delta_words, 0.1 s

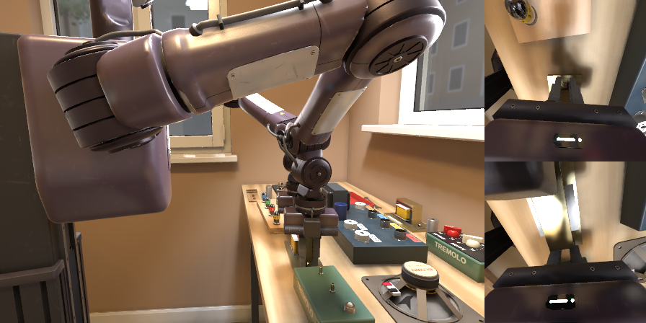R 143 316 551, 0 100 0, 99 0 -13, 15. L 146 315 677, 0 100 0, 99 0 -13, 15. Base. Camera 338, 0 15 99, 100 2 0

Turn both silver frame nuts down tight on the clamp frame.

R right 2 up 1 away 1 ccw 28 L left 3 near 1 ccw 28 B500500500
